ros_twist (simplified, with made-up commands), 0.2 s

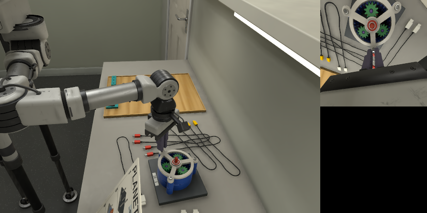R 666 -284 106, 1 -1 -100, -69 -72 0, 8. Base. Camera 587 -802 641, 11 80 -59, 99 -12 2

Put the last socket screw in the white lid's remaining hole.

twist: {linear: {x: 0.000, y: 0.000, z: -0.021}, angular: {x: 0.00, y: 0.00, z: 0.00}}
gripper: {position: 0.005}
cmd_vel: {linear: {x: 0.000, y: 0.000}, angular: {z: 0.00}}
